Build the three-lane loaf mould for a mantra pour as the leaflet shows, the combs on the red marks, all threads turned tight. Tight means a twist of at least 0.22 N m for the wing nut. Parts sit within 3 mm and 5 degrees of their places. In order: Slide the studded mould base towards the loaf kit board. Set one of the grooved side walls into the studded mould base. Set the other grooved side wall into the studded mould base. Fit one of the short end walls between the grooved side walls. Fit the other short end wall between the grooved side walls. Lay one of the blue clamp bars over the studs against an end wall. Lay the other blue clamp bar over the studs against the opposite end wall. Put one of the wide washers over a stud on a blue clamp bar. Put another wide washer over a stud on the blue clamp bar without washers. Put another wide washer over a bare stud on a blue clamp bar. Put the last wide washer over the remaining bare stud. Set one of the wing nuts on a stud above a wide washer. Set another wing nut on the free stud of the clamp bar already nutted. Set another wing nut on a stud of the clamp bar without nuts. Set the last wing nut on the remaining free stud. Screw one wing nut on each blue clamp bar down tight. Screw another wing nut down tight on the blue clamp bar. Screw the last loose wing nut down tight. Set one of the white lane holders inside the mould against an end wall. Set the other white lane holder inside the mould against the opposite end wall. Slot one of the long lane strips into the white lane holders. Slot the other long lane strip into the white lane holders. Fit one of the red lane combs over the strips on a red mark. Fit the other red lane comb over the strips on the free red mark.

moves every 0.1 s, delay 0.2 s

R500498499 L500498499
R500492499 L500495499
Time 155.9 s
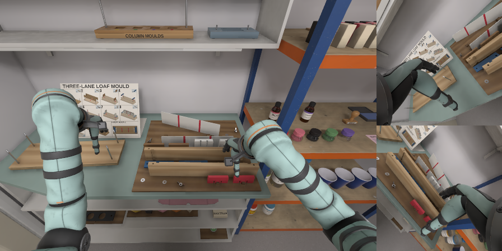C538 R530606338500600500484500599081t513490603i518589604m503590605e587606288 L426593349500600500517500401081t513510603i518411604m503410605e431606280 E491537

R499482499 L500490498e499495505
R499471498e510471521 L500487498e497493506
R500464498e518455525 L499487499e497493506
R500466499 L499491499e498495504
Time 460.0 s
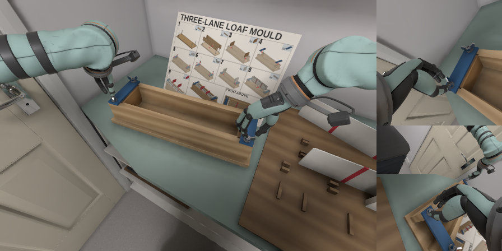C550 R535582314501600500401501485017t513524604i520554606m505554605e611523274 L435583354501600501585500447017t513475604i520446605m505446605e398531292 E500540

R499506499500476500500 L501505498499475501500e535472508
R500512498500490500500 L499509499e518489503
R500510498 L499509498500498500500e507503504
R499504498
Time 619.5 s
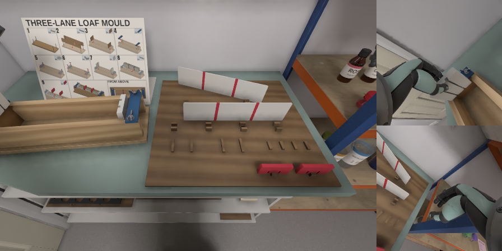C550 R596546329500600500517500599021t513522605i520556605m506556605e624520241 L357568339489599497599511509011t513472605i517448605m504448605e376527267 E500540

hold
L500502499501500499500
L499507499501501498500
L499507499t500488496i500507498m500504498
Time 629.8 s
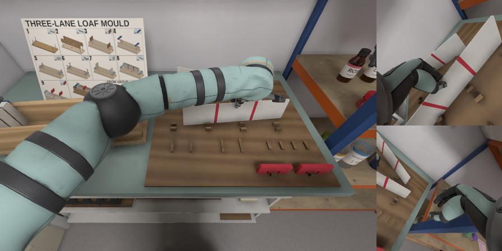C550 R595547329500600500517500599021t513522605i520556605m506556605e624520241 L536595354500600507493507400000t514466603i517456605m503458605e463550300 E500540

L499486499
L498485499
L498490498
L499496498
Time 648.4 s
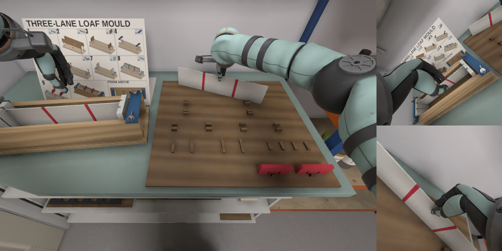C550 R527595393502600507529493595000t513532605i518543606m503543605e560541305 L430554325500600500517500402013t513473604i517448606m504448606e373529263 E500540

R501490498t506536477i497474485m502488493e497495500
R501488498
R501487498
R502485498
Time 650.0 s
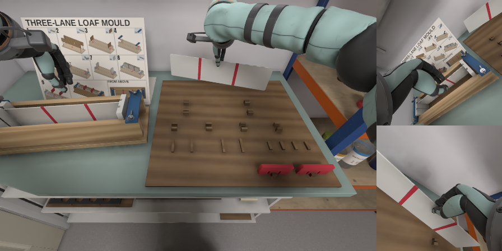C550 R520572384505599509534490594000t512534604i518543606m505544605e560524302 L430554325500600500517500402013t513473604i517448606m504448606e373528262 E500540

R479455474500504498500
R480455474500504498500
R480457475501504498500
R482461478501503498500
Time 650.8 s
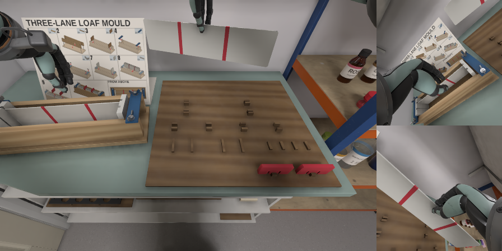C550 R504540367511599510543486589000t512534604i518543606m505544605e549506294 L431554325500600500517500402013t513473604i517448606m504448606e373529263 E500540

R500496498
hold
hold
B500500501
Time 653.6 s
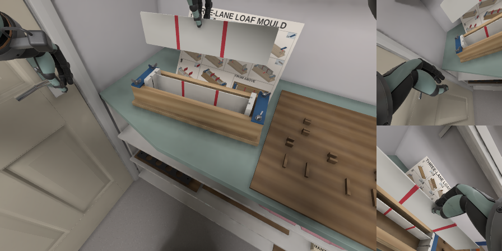C550 R503537365511599510543486589000t513534604i518543606m502544605e547504292 L431554325500600500517500402013t513473604i517448606m504448606e373529263 E500540

R500528499
R500535499500499500500
R500536499
R501532499
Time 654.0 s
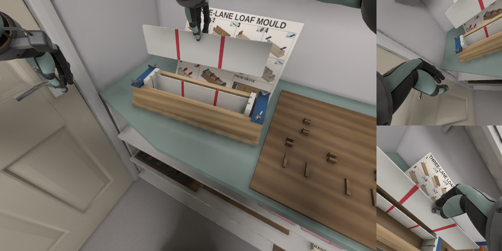C550 R503550365512599510543486589000t513534604i518543606m502544605e549508295 L431554325500600500517500402013t513473604i517448606m504448606e373529263 E500540

R501524498
R500516498
R500507498501499500500
R501500499
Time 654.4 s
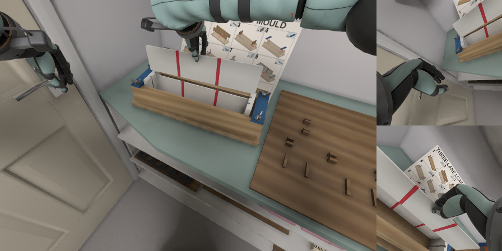C550 R502562365511599510543486589000t513534604i518543606m502544605e549512297 L430554325500600500517500402013t513473604i517448606m504448606e373529263 E500540

hold
hold
hold
R500503497
R499508496
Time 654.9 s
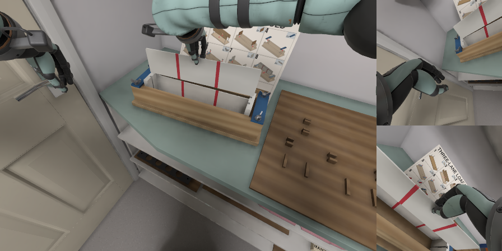C550 R502563366511599511542485590000t513534604i518543606m502544605e550513297 L431554325500600500517500402013t513473604i517448606m504448606e373529263 E500540

R500509497
R501508498
R501507499
R501506499
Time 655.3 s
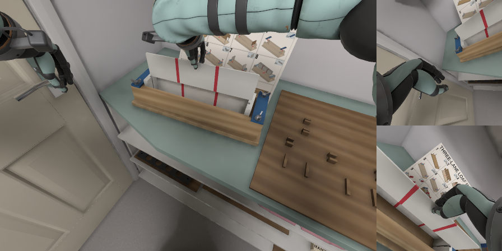C550 R502567365511599511542485590000t513534604i518543606m502544605e550514298 L431554325500600500517500402013t513473604i517448606m504448606e373529263 E500540

hold
R501499498
hold
hold
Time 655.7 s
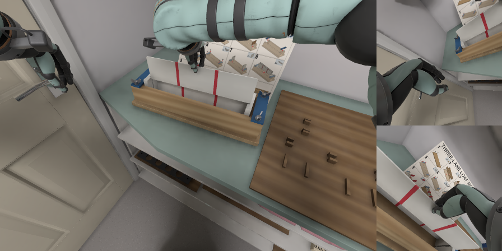C550 R502569365511599511542485590000t513534604i518543606m502544605e550515298 L431554325500600500517500402013t513473604i517448606m504448606e373529263 E500540

R501498500
R500498501500499500500
R499499501
R500499501501499500500
hold
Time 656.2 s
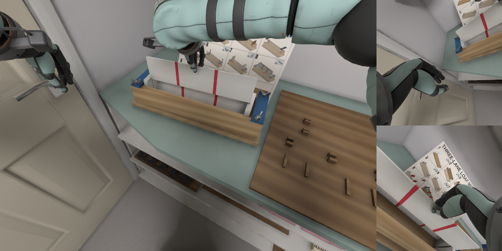C550 R501569366512599511541485590000t513534604i518543606m502544605e549516299 L431554325500600500517500402013t513473604i517448606m504448606e373529263 E500540

hold
R501498499501499500500t506535478i497473484
R501498500
R501498500
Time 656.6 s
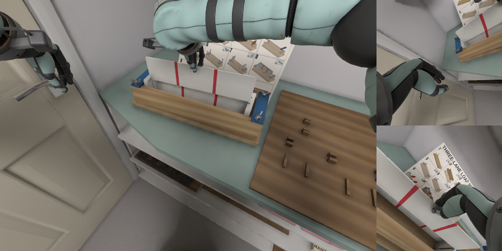C550 R501569366512599513540484590000t513534604i518543606m502544605e549516299 L431554325500600500517500402013t513473604i517448606m504448606e373529263 E500540

hold
hold
R501499498
R501500498501500502500
R502501498
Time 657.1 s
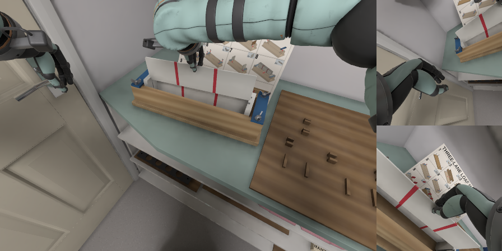C550 R501569366512598513539484590000t512534604i518543606m502544605e549516299 L431554325500600500517500402013t513473604i517448606m504448606e373529263 E500540

R502502498500500502500
R502502498500500502500
R502502498501500502500
R502502498
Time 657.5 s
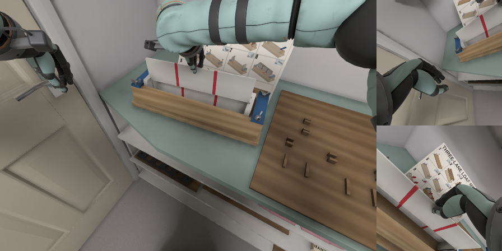C550 R501571366509599513540484590000t512534604i518543606m502544605e551516299 L431554325500600500517500402013t513473604i517448606m504448606e373529263 E500540

R502502498501500501500
hold
R502499499500500501500
hold
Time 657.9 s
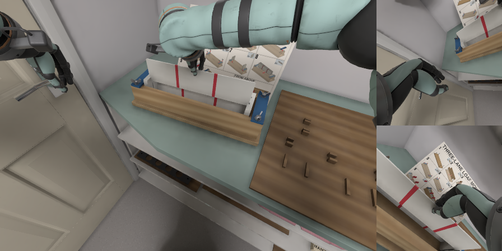C550 R502572366507599515540484590000t512534604i518543606m502544605e552517299 L430554325500600500517500402013t513473604i517448606m504448606e373529263 E500540

hold
R501506498
R501514498501500501500
R502518498
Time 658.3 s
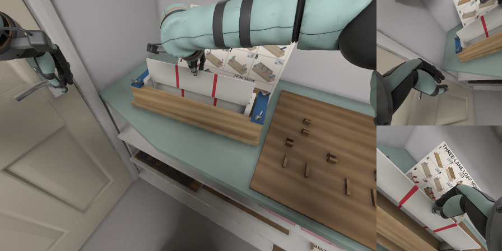C550 R502574366506599514540484590000t512534604i518543606m502544605e552517300 L430554325500600501517500402013t513473604i517448606m504448606e373529263 E500540

R502519498
R502519499
R502518499501500501500
R501516498
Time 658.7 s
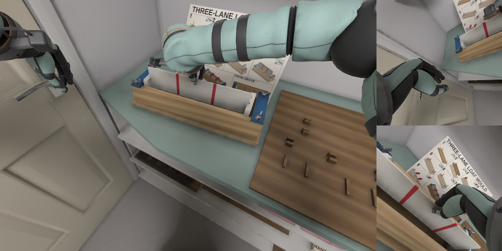C550 R502583366506599515541484590000t512534604i518543606m502544605e553522301 L430554325500600500517500402013t513473604i517448606m504448606e373529263 E500540

R501515498
R501511498
R501507499t505535478i497473483
R501505499e497504501
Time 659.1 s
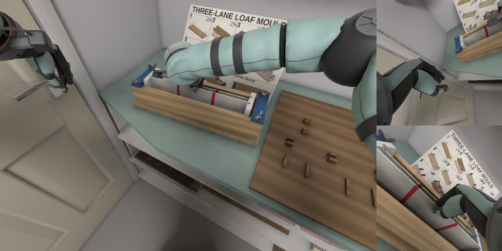C550 R502590366505599516541483590000t512534604i518543606m502544605e552525302 L430554325500600500517500402013t513473604i517448606m504448606e373529263 E500540

R501504499500500500500e497502500
hold
hold
hold
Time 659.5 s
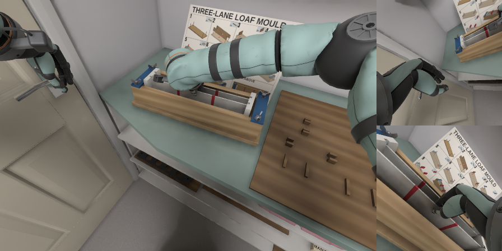C550 R502592366505599516541484590000t512534604i518543606m502544605e552526302 L430554325500600501517500402013t513473604i517448606m504448606e373529263 E500540

Rt502519491i498485493m501493496
Rt500499500i500499500m500499500
Ri500501500m500501500
Rt500499500i500502500m500502500
Rt500499499i500504500m500503499
Rt500499500i500504500m500503500
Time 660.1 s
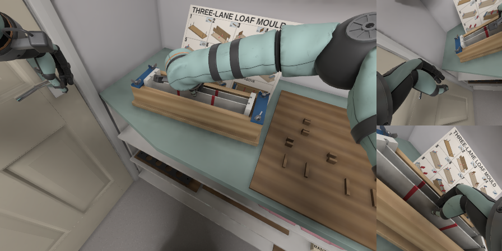C550 R502592366505599516541484590001t512531605i518543606m502545605e552526302 L431554325500600500517500402013t513473604i517448606m504448606e373529263 E500540

R501499498t500495499i500511499m500507500
Rt501494500i500513499m501506501
Rt501496500i500511499m501504500
Rt501499500i500503499
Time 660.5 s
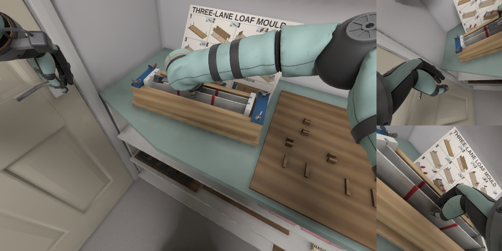C550 R502592366505599516541484590011t512527604i518550606m502551605e552526302 L430554325500600500517500402013t513473604i517448606m504448606e373529263 E500540

R502493498t500501500i500498500
R504483497
R512476491499499500500i500498500
R525473483498497501500
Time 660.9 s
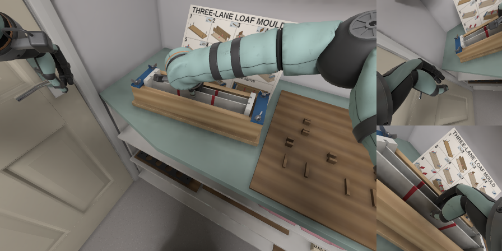C550 R503589365505599516540483590014t513526604i518553605m503552605e553524302 L431554325500600500517500402013t513473604i517448606m504448606e373529263 E500540

R536473475497496501500
R544473470496495501500
R547474468496494501500
R547474467496494500500
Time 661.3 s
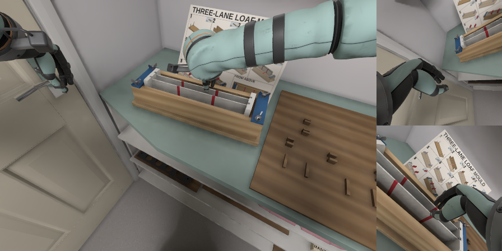C550 R514580358503599513536486592013t513526604i518552605m503552605e565517298 L431554325500600500517500402013t513473604i517448606m504448606e373529263 E500540

R547474467495495500500
R547474468495495501500
R546474468496495500500
R546475467496495500500
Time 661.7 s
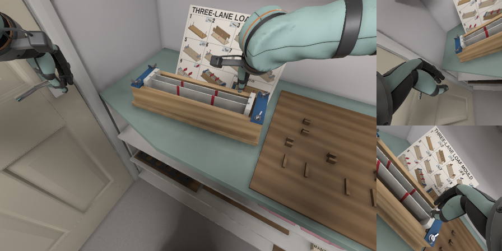C550 R537567342501600507527493596013t513526604i518552605m503552605e595509281 L430554325500600500517500402013t513473604i517448606m504448606e373529263 E500540

R544476469495495500500
R539479473495495500500
R530483479497496500500
R521487485498498500500
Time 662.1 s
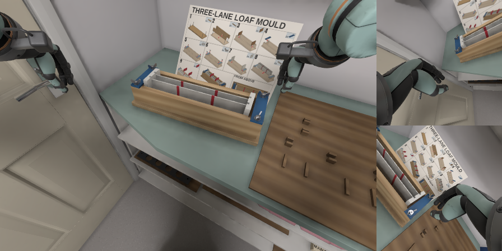C550 R555558329500600502519498598013t513526604i518552605m503552605e613511262 L430554325500600501517500402013t513473604i517448606m504448606e372529263 E500540

R512492491498499500500
R505496496
hold
hold
